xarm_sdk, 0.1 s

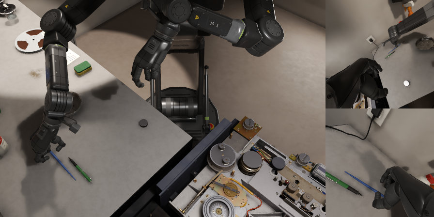R 565 -491 34, 0 0 -100, 72 -70 0, 17, tips 17 23 107, 17 67 108, 6 43 74, -10 40 66, -21 39 60. L 430 -147 285, 1 0 -100, -71 71 0, 52, tips 15 -13 125, 24 -80 126, 7 -80 126, -10 -40 66, -21 -39 59. Camera 1038 -103 932, -60 0 -80, 1 100 -1
right.set_servo_cartesian([565.3, -491.1, 34.5, -179.9, -0.2, 45.8])
right.set_gripper_position(149)
right.move_thumb(17.2, 23.3, 106.8)
right.move_index(17.4, 67.0, 108.1)
right.move_middle(6.0, 43.2, 74.1)
right.move_ring(-10.1, 40.1, 66.3)
right.move_little(-21.4, 38.9, 59.6)
left.set_servo_cartesian([430.4, -147.2, 284.6, -179.9, 0.3, -134.9])
left.set_gripper_position(461)
left.move_thumb(15.0, -13.0, 124.7)
left.move_index(23.9, -79.9, 125.5)
left.move_middle(6.5, -80.4, 125.5)
left.move_ring(-9.7, -40.3, 66.1)
left.move_little(-21.0, -39.1, 59.5)

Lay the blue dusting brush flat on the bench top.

right.set_servo_cartesian([565.4, -491.0, 22.1, -180.1, -0.2, 45.8])
right.set_gripper_position(103)
right.move_thumb(17.6, 27.3, 106.4)
right.move_index(17.9, 62.4, 105.5)
right.move_middle(6.0, 43.2, 73.1)
right.move_ring(-10.5, 40.2, 66.1)
right.move_little(-21.2, 38.9, 58.5)
left.set_servo_cartesian([430.3, -147.2, 284.6, -179.9, 0.3, -134.9])
left.set_gripper_position(459)
left.move_thumb(15.1, -13.0, 124.7)
left.move_index(23.9, -80.1, 125.6)
left.move_middle(6.8, -80.8, 125.5)
left.move_ring(-9.8, -40.2, 65.9)
left.move_little(-21.6, -39.2, 59.5)
